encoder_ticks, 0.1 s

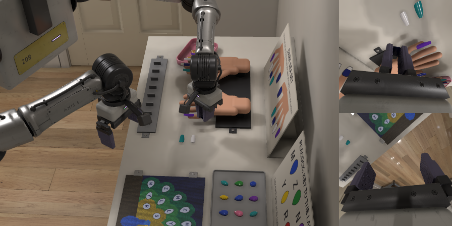R joints 95 36 -84 104 96 -98 69, 505 -142 275, 0 0 -100, 0 -100 0, 94. L joints 79 38 -92 97 80 -83 -42, 538 181 91, 0 0 -100, -98 21 0, 15. Torso joints 390. Base. Camera 1234 -853 1232, -46 58 -67, 81 58 -6
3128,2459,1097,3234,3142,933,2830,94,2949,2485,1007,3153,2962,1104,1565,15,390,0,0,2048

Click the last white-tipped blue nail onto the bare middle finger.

3128,2459,1097,3233,3142,933,2830,94,2938,2506,1027,3193,2954,1086,1824,0,390,0,0,2048
